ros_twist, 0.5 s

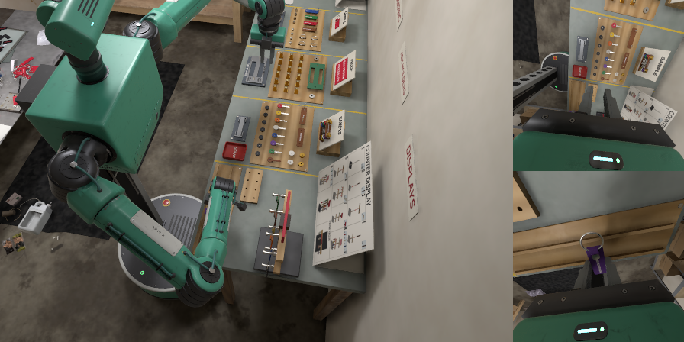R 326 -63 73, -26 0 -97, 0 -100 0, 26. L 456 377 460, -1 0 -100, 100 0 -1, 21. Base. Camera 578 -593 1299, -8 51 -85, 99 17 1

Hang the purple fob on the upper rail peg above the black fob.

right_twist: {linear: {x: 0.088, y: -0.095, z: 0.069}, angular: {x: 0.00, y: -0.70, z: 0.00}}
right_gripper: {position: 0.000}
left_twist: {linear: {x: 0.000, y: 0.000, z: 0.000}, angular: {x: 0.00, y: 0.00, z: 0.00}}
left_gripper: {position: 0.021}
cmd_vel: {linear: {x: 0.000, y: 0.000}, angular: {z: 0.000}}
